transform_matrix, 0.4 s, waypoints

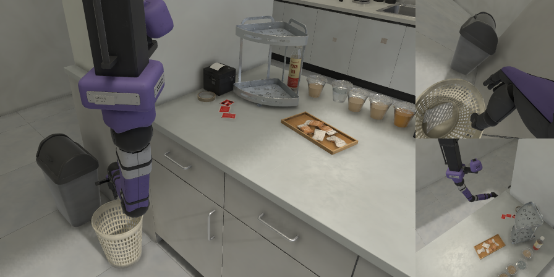R 446 307 446, 0 0 -100, 83 55 0, 70, tips 15 5 122, 21 90 123, 4 90 123, -13 90 119, -28 91 104. Base. Camera -834 -323 1609, 84 11 -54, 13 -99 0
matrix: -0.551 0.834 0.005 0.446 0.834 0.551 -0.005 0.307 -0.007 0.001 -1.000 0.446; gripper: 0.070; thumb: 0.015 0.005 0.122; index: 0.021 0.090 0.123; middle: 0.004 0.090 0.123; ring: -0.013 0.090 0.119; little: -0.028 0.091 0.104
base: 0.000 0.000 0.000

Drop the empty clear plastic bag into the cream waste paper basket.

matrix: -0.550 0.835 0.003 0.446 0.835 0.550 -0.006 0.307 -0.007 -0.001 -1.000 0.454; thumb: 0.015 0.004 0.122; index: 0.021 0.089 0.123; ring: -0.013 0.090 0.120; little: -0.028 0.091 0.103
